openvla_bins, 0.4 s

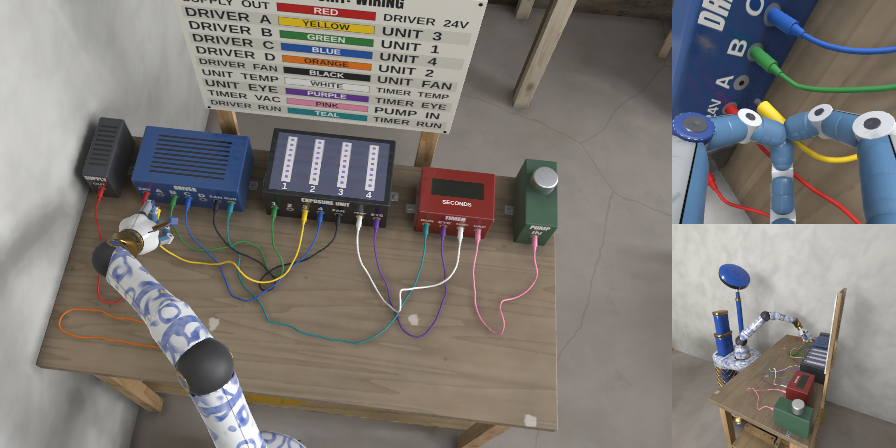R -416 -9 1559, 9 -30 95, -10 94 31, 1, tips 0 -7 129, 9 3 133, -9 3 133. Base. Camera 1478, 0 -42 -91

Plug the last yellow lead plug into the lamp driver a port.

126 116 141 132 127 121 0 128 128 128 128 128 128 128 128 128 128 128 128
